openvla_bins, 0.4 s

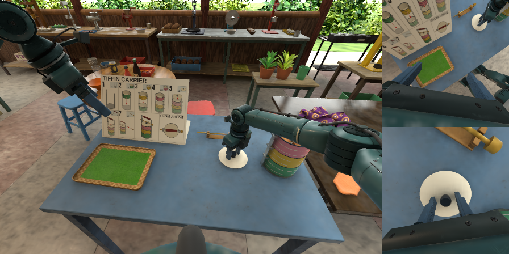R 183 117 708, 1 77 64, 83 -36 43, 46. L -255 -68 449, 31 56 77, 64 48 -60, 109. Base. Head 0 40. Camera 1389, 0 -77 -64

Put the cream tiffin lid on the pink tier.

128 128 128 128 128 128 16 128 128 128 128 128 128 254 128 128 128 128 128
